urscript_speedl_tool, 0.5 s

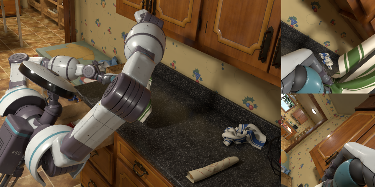R 43 474 1502, 14 74 66, -25 -62 74, 0, tips 20 51 153, 30 64 155, 6 63 153. L -30 840 1565, 44 28 -86, -89 0 -45, 0, tips 21 -49 154, 30 -63 155, 6 -59 153. Base. Camera 1957, 3 47 88, 100 -6 0

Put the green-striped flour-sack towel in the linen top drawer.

speedl(in_tool([0.000, 0.000, 0.000, 0.00, 0.00, 0.00]), a=5) # right
rq_move(255) # right
set_thumb([0.000, 0.000, 0.000]) # right
set_index([0.000, 0.000, 0.000]) # right
set_middle([0.000, 0.000, 0.000]) # right
speedl(in_tool([0.005, -0.002, 0.007, 0.00, 0.00, 0.00]), a=5) # left
rq_move(187) # left
set_thumb([-0.007, 0.095, 0.027]) # left
set_index([0.004, -0.087, 0.017]) # left
set_middle([-0.001, -0.061, 0.011]) # left
set_base([0.000, 0.000, 0.000])
